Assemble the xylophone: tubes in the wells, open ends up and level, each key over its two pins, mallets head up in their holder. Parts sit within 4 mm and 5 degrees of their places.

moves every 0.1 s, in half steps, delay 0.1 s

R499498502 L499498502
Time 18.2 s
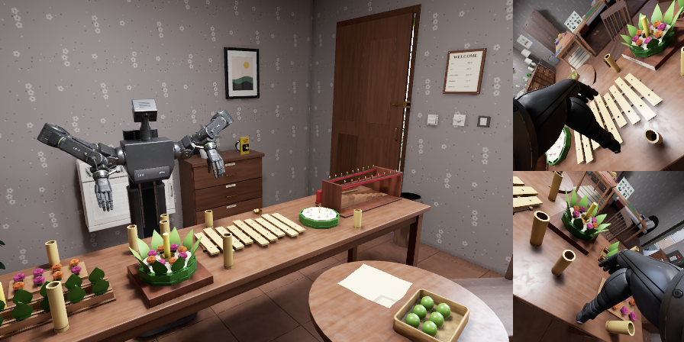C515 R337624590500600500550500413081t513490603i518589604m503590605r489590602l476588586e259554636 L445604643500600500450500587081t513510603i518411604m503410605r489410602l476412586e450548737

R499494502 L499494502
R499482502e503482500 L499482502e500484497
R500464503e503466500 L500464503e501466498
R500446503e503450500 L500446503e500452500
R499438504e502446501 L499438504e498448499
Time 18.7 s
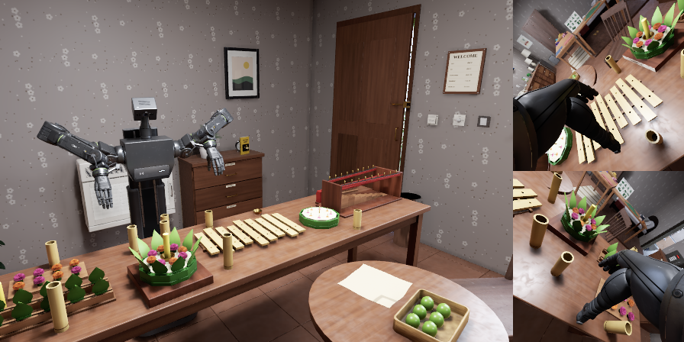C515 R337620590500600500550500413081t513490603i518589604m503590605r489590602l476588586e259551637 L445600643500600500450500587081t513510603i518411604m503410605r489410602l476412586e450545737

R499440502e502448501 L498442503e498448499
R499448502e501450498 L499448502e500450497
R499450502e502450497 L499452502e500450497
R499450502e502450497 L502450501e501450498
R499448502e501448498 L500448503e501450498
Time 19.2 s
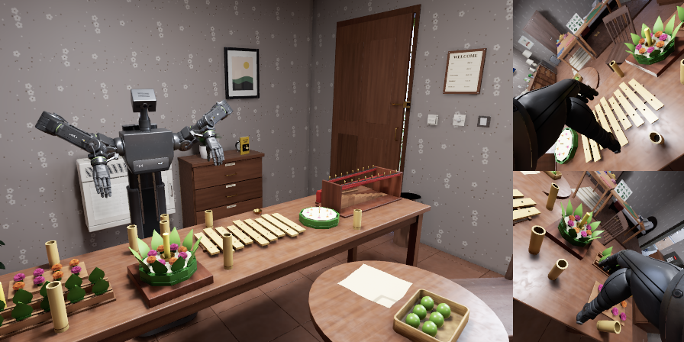C515 R337607590500600500550500413081t513490603i518589604m503590605r489590602l476588586e259540637 L445588643500600500450500587081t513510603i518411604m503410605r489410602l476412586e450534737

R499454502e502450497 L500452503e502450497
R500466503e505458493 L498466503e501458496
R500484503
L499496502
R499498502
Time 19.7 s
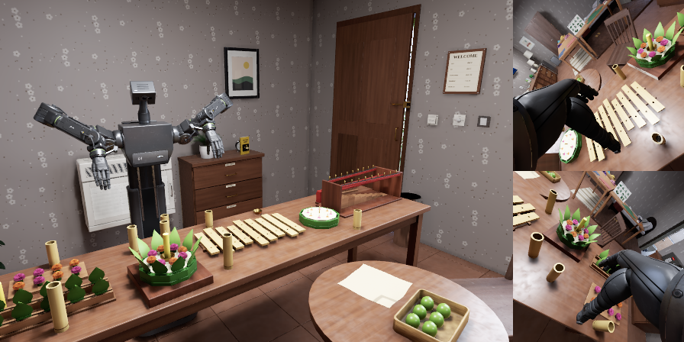C515 R337600590500600500550500413081t513490603i518589604m503590605r489590602l476588586e259530636 L445580643500600500450500587081t513510603i518411604m503410605r489410602l476412586e450524737

hold
hold
hold
hold
Lr500506501l500501500
Li501500500m501500500r500528499l501515506
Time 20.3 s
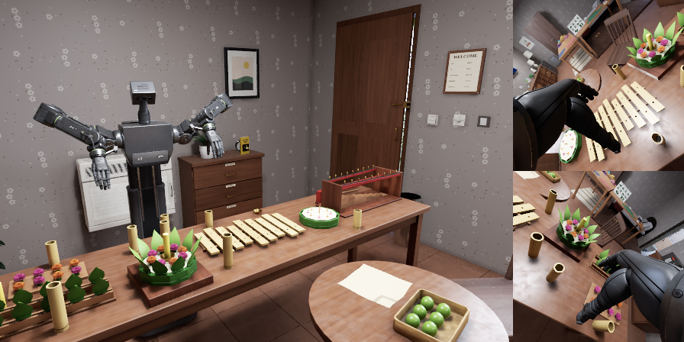C515 R337600590500600500550500413081t513490603i518589604m503590605r489590602l476588586e259530636 L445581643500600500450500587081t513510603i518411604m503410605r489410602l476412586e450524737

Li502500500r501552479l504541500
Lm502500500r502549457l506553479
Lr500529459l504538462
Lr500505475l502516465
Lr501500493l500500483
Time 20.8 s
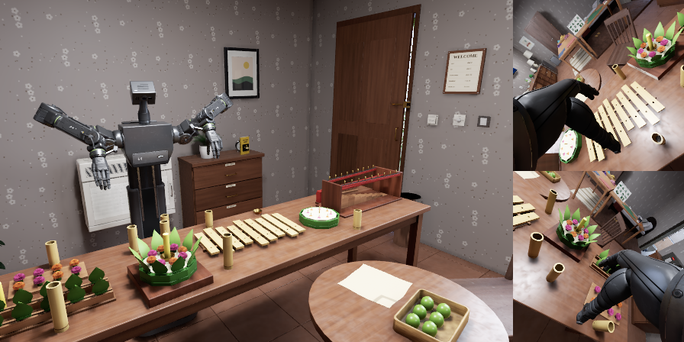C515 R337600590500600500550500413081t513490603i518589604m503590605r489590602l476588586e259530636 L445581643500600500450500587081t513510603i520411604m505410605r491467566l482466570e450524737

Lr501501497l501500496
Lr501500498l501500498
Rr500495501l500499500 Lr500499497l500500497
Ri501500500m501500500r500472498l501485506 Lr500500499l500500498
Ri502500500m502500500r501448478l504459500 Lr500500499l500500499
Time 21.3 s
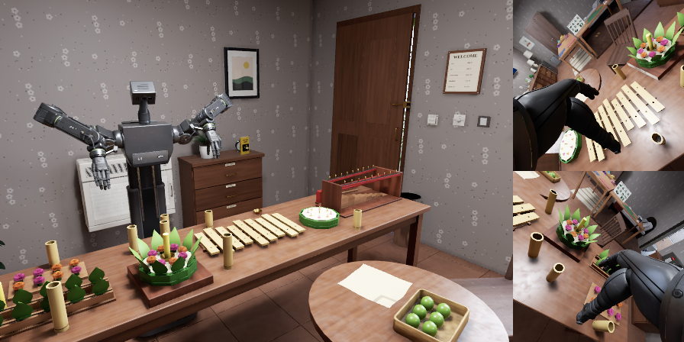C515 R337600590500600500550500413081t513490603i518589604m503590605r489587603l476587586e259530636 L445581643500600500450500587081t513511603i520411604m505411605r492466557l482467551e450524737

Rr502452460l506447479 Lr500500499
Rr501473458l504462462
Rr501493476l502484465
Rr500499490l500500483
Rr500500496l501500495
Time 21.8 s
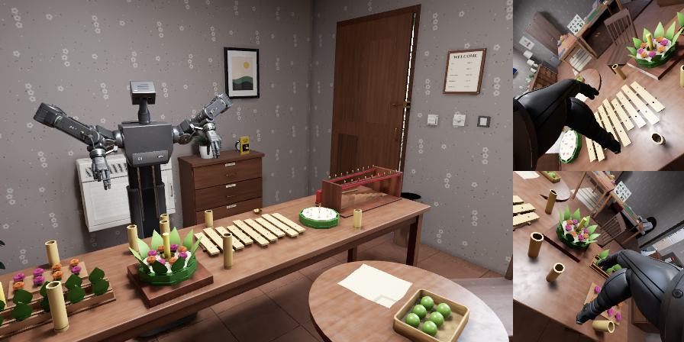C515 R337600590500600500550500413081t513489603i520589604m505590605r491534560l482532554e259530636 L445581643500600500450500587081t513511603i520411604m505411605r492466556l482467550e450524737

Rr500500498 L502498504
Rr500500498l500500498 L510496507497498500500
L527490514495492504500
L549484525491484506500e509508536
L573478539487478508500e511514554
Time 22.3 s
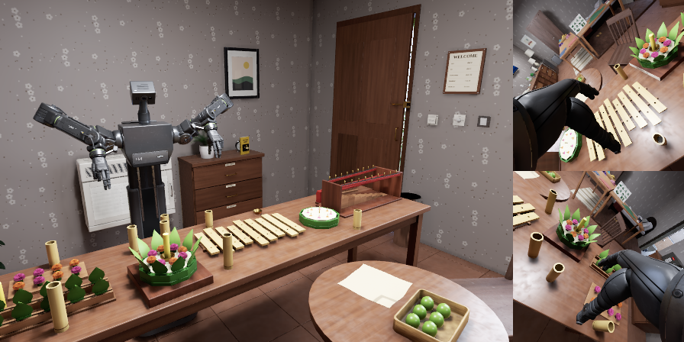C515 R337600590500600500550500413081t513489603i520589604m505590605r491534556l482533551e259530636 L446580644499600499449501586081t513511603i520411604m505411605r492466556l482467550e451525738

L592476553482472512500e514522574
L608478566477466515500e518536589
L617486577473462520500e520552597
L618500586470460525500e518570603
L611520588467462533500e519594602
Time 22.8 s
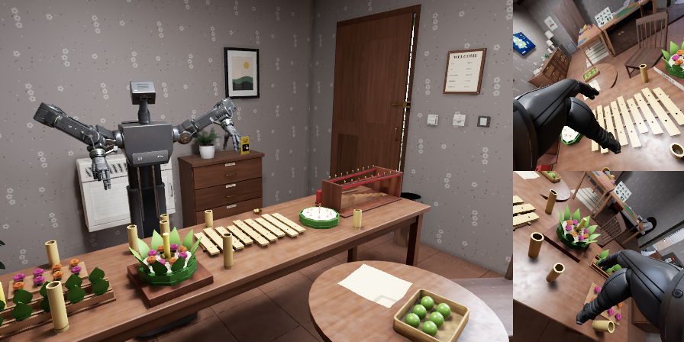C515 R337600590500600500550500413081t513489603i520589604m505590605r491534556l482533551e259530636 L469575656490598481429506570081t513511603i520411604m505410605r492466556l482467550e454531755

L599542582464464541500e517618593
L575566563461468548500e516640578
L547590533459476552500e515658548
L512606494458486556500e514670515
L475616448462498557500e511676478
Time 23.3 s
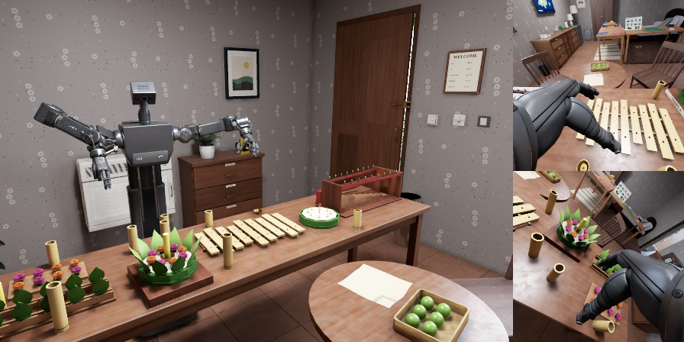C515 R338600590500600500550500413081t513489603i520589604m505590605r491534556l482533551e259530636 L486587669467580449414496550081t513511603i520411604m505410605r492466556l482467550e457558775

L436614403468512553500e510672431
L398604364476526544500e507654390
L367584335482540532500e506618357
L337562321488550516500e501580332
L312538318494558501500e494544317
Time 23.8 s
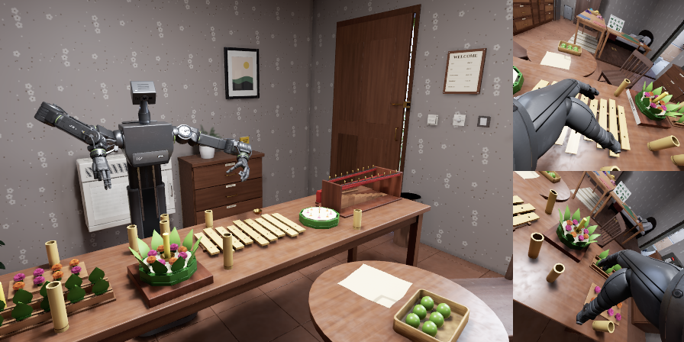C515 R338600590500600500550500413081t513489603i520589604m505590605r491534556l482533551e260530636 L468610644435551444427479565081t513511603i520411604m505410605r492466556l482467550e460593760

L293516329498564486500e487506307
L284498345498566472500e477472307
L288488367499566460500e467440315
L302482392500562448500e455420328
L326480417498558440500e446398344
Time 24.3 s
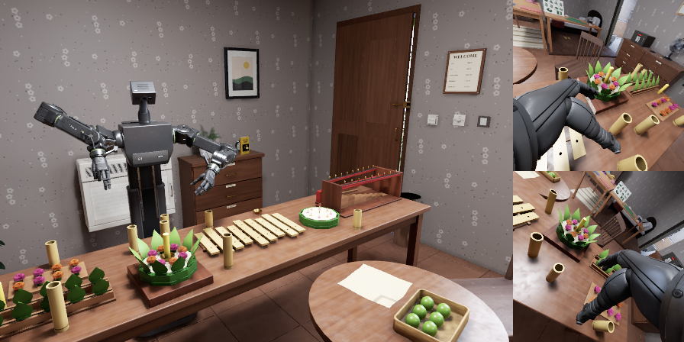C515 R337600590500600500550500413081t513489603i520589604m505590605r491534556l482533551e259529637 L427613611423559475460486591081t513511603i520411604m505411605r492466556l482467550e457595718

L357480436497552434500e439390369
Re501506496 L391480450495546431500e434384389
Re501506496 L421480459495538431500e429386410
L448478466494532432500e429392430
L471474472495524438500e432404447
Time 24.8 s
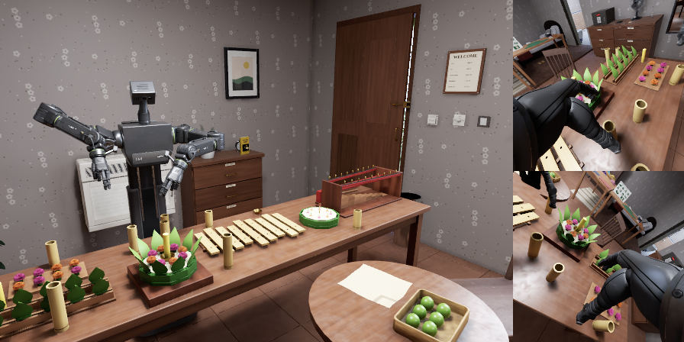C515 R337600590500600500550500413081t513489603i520589604m505590605r491534556l482533551e259530636 L398610596455589500495497600081t513511603i520411604m505411605r492466556l482467550e444571690

L487472476495518445500e437418461
L497474480495514455500e445434471
L502476487494510464500e458450480
L503482492496506475500e470470486
L504488498498504486500e483484493
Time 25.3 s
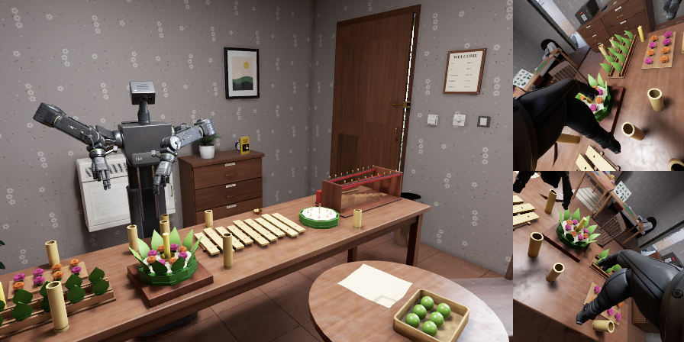C515 R337600590500600500550500413081t513489603i520589604m505590605r491534556l482533551e259530636 L395605590496600501510500600081t513511603i520411604m505411605r492466556l482467550e431553682

L502494501499502494500
hold
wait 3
L501498506
hold
hold
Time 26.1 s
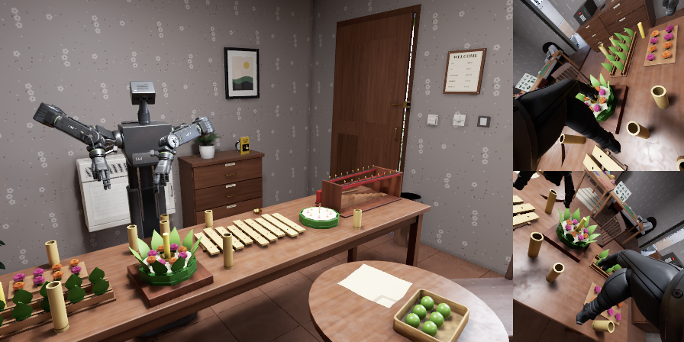C515 R337600590500600500550500413081t513489603i520589604m505590605r491534556l482533551e259530636 L396604589500600500511500599081t513511603i520411604m505411605r492466556l482467550e430551681

L501498506
hold
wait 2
R499498502
R492496497499502502500
R479490488496504502500
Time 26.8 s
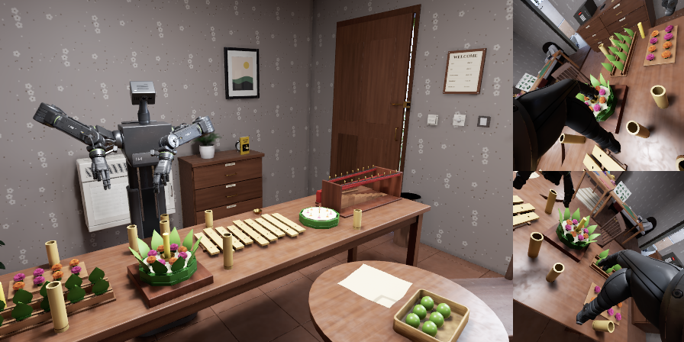C515 R337600590500600500550500413081t513489603i520589604m505590605r491534556l482533551e259530636 L396604590500600500511500599081t513511603i520411604m505411605r492466556l482467550e430551681

R458484476496508502500e484500513
R437478465495510504500e472500522
R415472454495514507500e465502529
R394468449495518507500e457508533
R378468448495520507500e449516537
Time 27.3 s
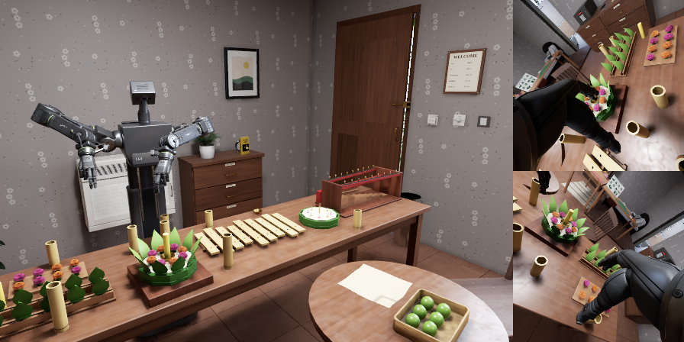C515 R327597583498600498545499411081t513489603i520589604m505590605r491534556l482533551e254531640 L396604590500600500511500599081t513511603i520411604m505411605r492466556l482467550e430551681

R363472452498520506500e444522541
R351480458502518504500e443532543
R347492468506516502500e443542543
R350508477508512499500
R359524488513506495500
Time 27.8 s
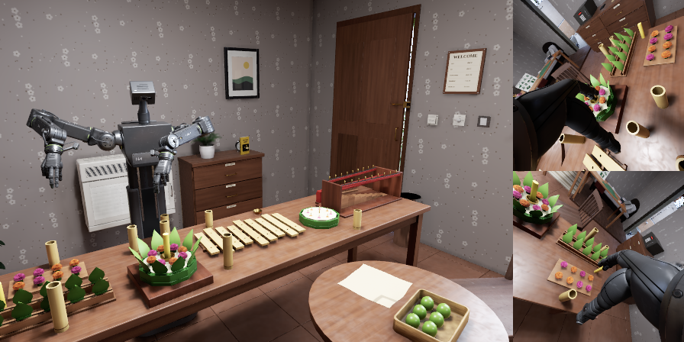C515 R294592571495600499531501405081t513489603i520589604m505590605r491534556l482533551e240537650 L396604590500600500511500599081t513511603i520411604m505411605r492466556l482467550e430551681

R376542496516500492500e457572523
R400556500517492490500e465582512
R427568502518482488500e474592499
R457574502516472487500e487594484
R487574498513464485500e498586474
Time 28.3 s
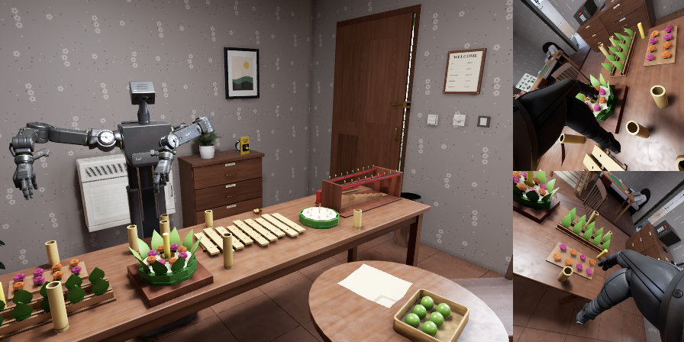C515 R270603570503599511536509407081t513489603i520589604m505590605r491534556l482533551e231553655 L396604590500600500511500599081t513511603i520411604m505411605r492466556l482467550e430551681

R513566492509458484500e510576461
R534554487505454486500e523564453
R544538482499450487500e531554446
R554524479494448491500e538538443 Le496502499
R556508476490448493500e542522444 Le497502498
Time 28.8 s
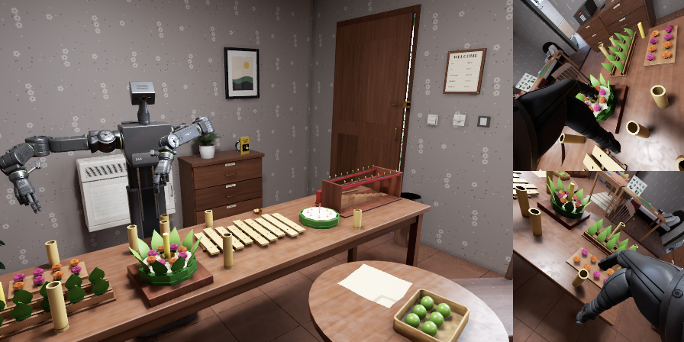C515 R275616567509598519566508425081t513489603i520589604m505590605r491534556l482533551e233568648 L396604590500600500511500599081t513511603i520411604m505411605r492466556l482467550e430551681

R557490472485450497500e542506444
R552476471484454498500e544492448 Le497504498
R546468473484458501500e542484454
R538460478483462503500e538476461 Le495502497
R529458479484468506500e536470469
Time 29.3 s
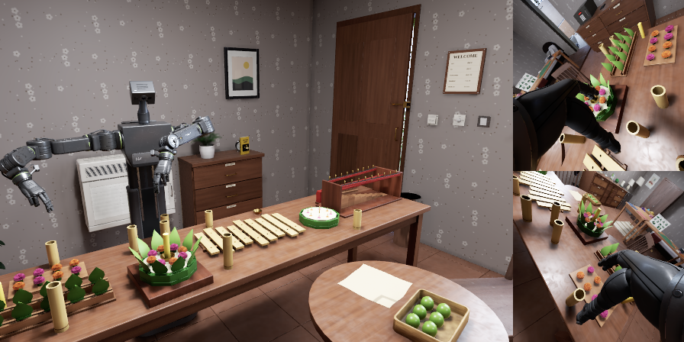C515 R286614561506599512588501453081t513489603i520589604m505590605r491534556l482533551e242570637 L396604590500600500511500599081t513511603i520411604m505411605r492466556l482467550e430551681

R522458483484474506500e530472472
R515460486487478505500e525474481
R510466490488484504500e520480482
R507474493490488503500e515484489
R505482496
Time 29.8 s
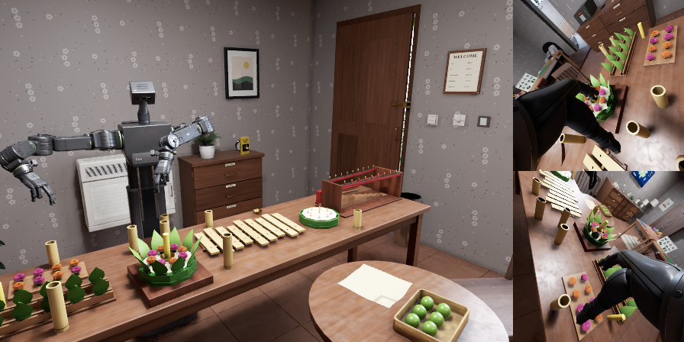C515 R290606557501600503595500469081t513489603i520589604m505590605r491534556l482533551e248564632 L396604590500600500511500599081t513511603i520411604m505411605r492466556l482467550e430550681

hold
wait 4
R501496506
R501496508
hold
hold
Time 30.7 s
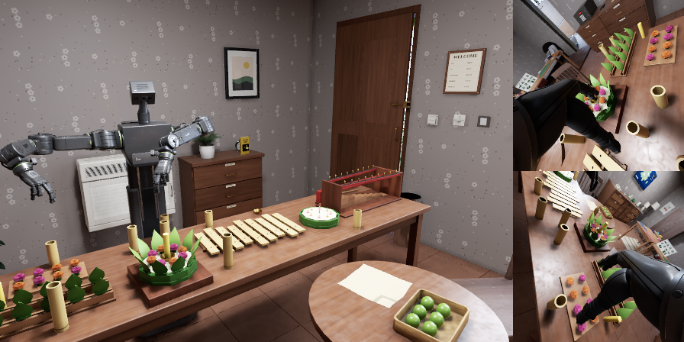C515 R290604556500600500596500472081t513489603i520589604m505590605r491534556l482533551e248563631 L396604590500600500511500599081t513511603i520411604m505411605r492466556l482467550e430550681

hold
R500520503t500503501i500495501m500497500 L500522503t500497501i500505501m500503500
R500544503t500508501i500489501m500492500 L500550503t500492501i500511501m500508500
R500574503t500512501i500486501m500488500 L500584503t500488501i500514501m500512500
R500594503t500512500i500488500m500488500 L500604503t500488500i500512500m500512500
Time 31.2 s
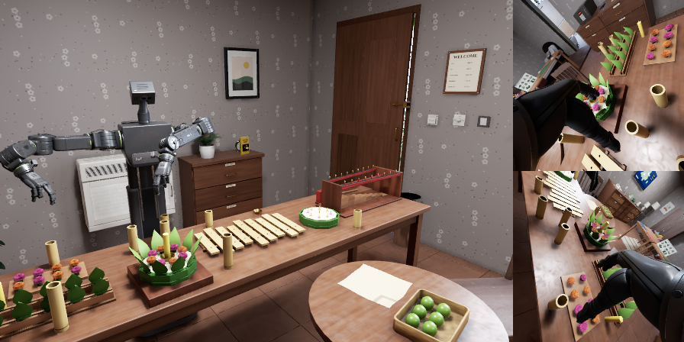C515 R290607556500600500596500472080t513492604i520584605m505587605r491534556l482533551e248564632 L396608590500600500511500599080t513508604i520416605m505414605r492466556l482467550e430552681

R500608503499500502500t500511500i500491500m500488500 L502618504t500489500i500509500m500512500
R500612503t500505500i500496500m500495500 L501616506t500495500i500504500m500505500e490560486
R500610503t500506500i500497500m500495500 L501600506t500494500i500503500m500505500e484548484
R502604504t500505500i500499500m500499500l501500499 L499574504t500494500m500501500e486542488
R499588504t500514499i500494500m500494499r500500498l501500498e524526483 L499542504t500486499i500506500m500506499r500500498l500500498e489526495
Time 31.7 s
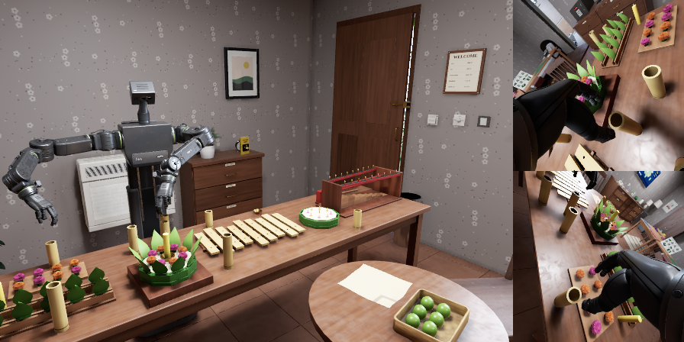C515 R290630556500600500596500472052t513506605i520571606m505572605r491534556l482533551e249570630 L396632590500600500511500599052t513494605i520429605m505428605r492466556l482467550e429564678

R499568504t500503500i500499500m500498500r501500500l500500499 L500520503t500497500i500501500m500502500r500500499l500500499e492514494
R501538506t500498500 Lt500502500r500500501e495508497
Rr500500501l500500501 Lr500500501l500500501
Lt500504500
R500496503
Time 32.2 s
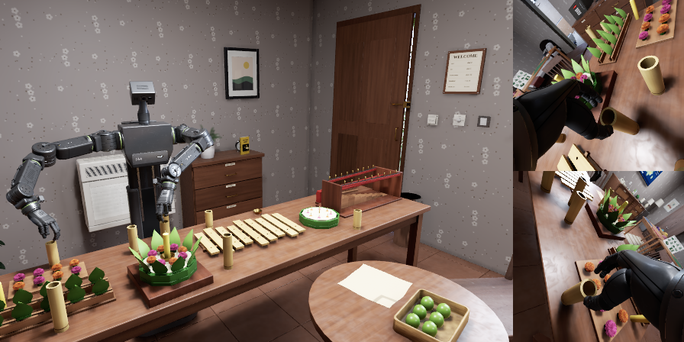C515 R290644556500600500596500472045t513511604i520568605m505569605r492533556l482533550e252574628 L396638590500600500511500599045t513489604i520432605m505431605r492466556l482467550e428567677

hold
R502500501
R502510501 L499510504
R499522502 L499522504498500499500
R499532502 L499534504
R499534502 L500536503
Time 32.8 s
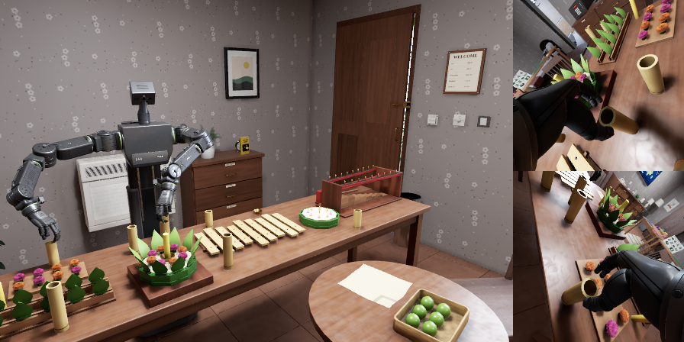C515 R290646556500600500596500472047t513510604i520569605m505569605r492533556l482533550e253575627 L396639590500600500511500599047t513490604i520431605m505431605r492466556l482467550e428568677

R500524503 L500526503
hold
hold
Rt500504500i500497500m500497500 Lt500497500i500503500m500503500
Rt500506500i500492500m500492500 Lt500494500i500508500m500508500
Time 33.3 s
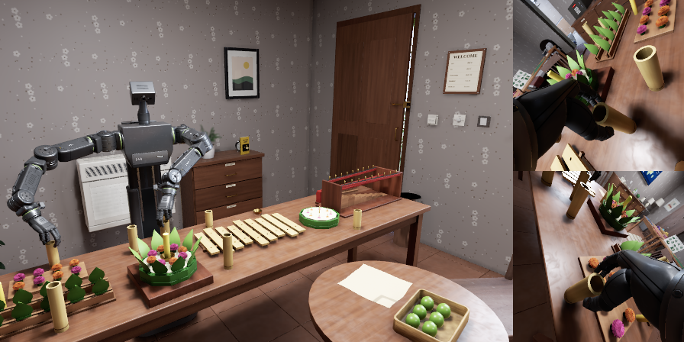C515 R290651555500600500596500472047t513510604i520569605m505569605r492533556l482533550e255578627 L396644590500600500511500599047t513490604i520431605m505431605r492466556l482467550e427572677

Ri500493500m500490500 Li500505500
Rt500505500i500495500m500495500 Lt500495500i500505500
Rt500504500i500496500m500496500 Lt500496500i500504500m500504500
Rt500507499i500496499m500497499 Lt500499500m500501500
Rt501520495i499490497m500490496r500500498l500500498 Lt501486498i500507499m500507498r500500499l501500499
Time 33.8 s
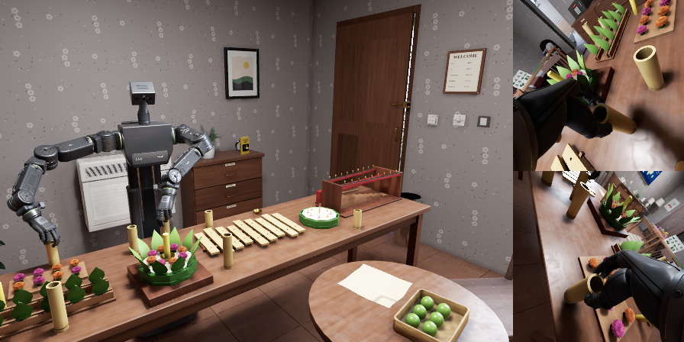C515 R290651556500600500596500472034t513515605i520562606m505561606r492533556l482533550e255578627 L396644590500600500511500599034t513485604i520438606m505438605r492466556l482467550e427571677

Rt503532489i498484495m500485494 Lt502471491i499513496m499514495r500500497l501500498
R502494504m499485494r500500497l501500498 L502494504t504464486i498517495m499517493
R502472504i498483495m499484494l501501498 L504474505t503469489i498514496m499516494l501500498
R504444505t503529490i499484496m499485495r500500498 L513450509t502472490i498515496m500517494r500500498l500500498
R513410509t502526491i499485496m500486495r500500498l500500498 L542434524500498500500t501476492i498513496m500514495r500500498
